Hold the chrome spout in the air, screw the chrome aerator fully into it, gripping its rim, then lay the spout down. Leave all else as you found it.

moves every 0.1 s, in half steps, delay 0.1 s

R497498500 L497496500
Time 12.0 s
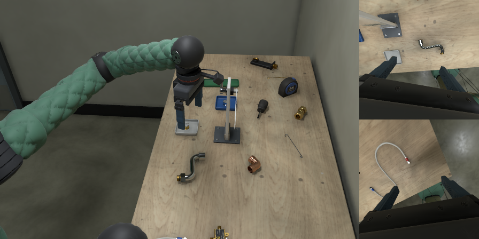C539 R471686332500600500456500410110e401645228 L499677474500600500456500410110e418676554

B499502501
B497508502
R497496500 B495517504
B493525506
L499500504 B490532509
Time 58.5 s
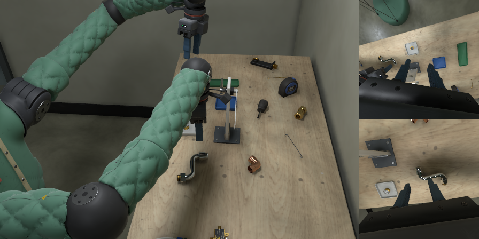C539 R505693472502600497498497400045e451641358 L501656529490599490557514581045e423647616

done
